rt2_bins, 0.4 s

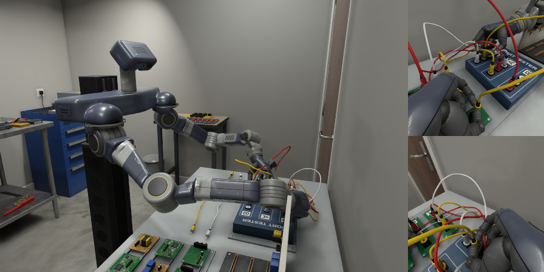R 672 -74 56, -30 65 -70, 90 44 3, 1, tips 20 35 107, 19 57 107, 7 45 63, -10 44 56, -20 38 54. L 548 46 46, -21 -60 -77, -94 34 0, 0, tips 18 -36 107, 19 -58 108, 7 -45 62, -9 -40 58, -21 -38 53. Base. Camera 685 -917 508, -33 91 -26, 94 34 0

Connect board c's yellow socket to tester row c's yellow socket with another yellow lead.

0 129 128 133 128 128 128 228 124 101 144 122 156 145 128 125 135 128 125 136 128 129 131 129 128 129 128 128 128 226 125 155 143 122 102 143 127 128 135 128 128 134 127 128 132 128 128 128
